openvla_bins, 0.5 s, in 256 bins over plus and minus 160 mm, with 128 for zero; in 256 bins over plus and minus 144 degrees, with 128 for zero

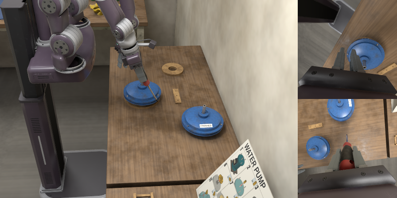R -27 -92 1391, 31 73 60, 9 61 -79, 33. L -129 -167 1691, -21 85 48, 86 -7 50, 19. Base. Camera 1080, 2 -79 -61

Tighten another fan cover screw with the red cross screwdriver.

128 128 128 128 128 128 4 133 179 119 126 167 148 53 128 128 128
